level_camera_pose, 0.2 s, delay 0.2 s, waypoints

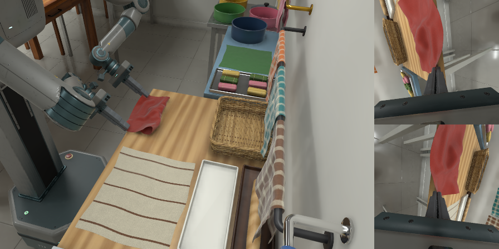R -222 781 852, 75 63 -19, 61 -78 -16, 2. L -166 782 1069, 75 63 -19, -61 77 15, 2. Base. Camera 1616, 2 67 75, 100 -3 0
R444695463575563481561422484002 L458695517575563481439577515002 B500500500

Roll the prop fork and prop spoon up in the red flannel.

R444696463575563481561422484000 L458696517576562480440578515000 B501500500
